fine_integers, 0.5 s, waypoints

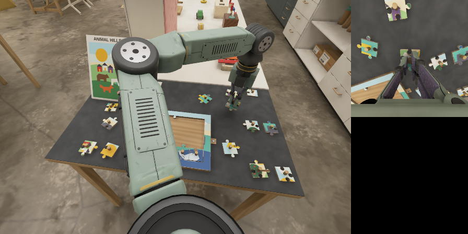R 751 -151 72, 1 0 -100, -38 -92 0, 8. Base. Camera 233 12 529, 65 10 -75, 15 -99 0
75121,-15127,7191,-30810,6122,-167,805,0,0,0

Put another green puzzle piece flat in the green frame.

63139,-461,7489,-31353,1884,39,0,6,1,-1
